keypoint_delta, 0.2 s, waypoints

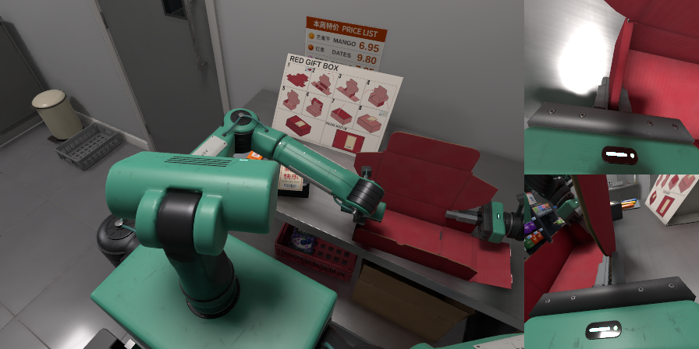R 496 760 542, -91 12 40, 41 0 91, 2. L 260 800 576, 20 89 40, 91 -2 -41, 10. Base. Camera 828, -4 73 69, 100 5 0

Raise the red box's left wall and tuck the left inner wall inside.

R502501501501501501497500493 L501516500498500502506500498 B500500500
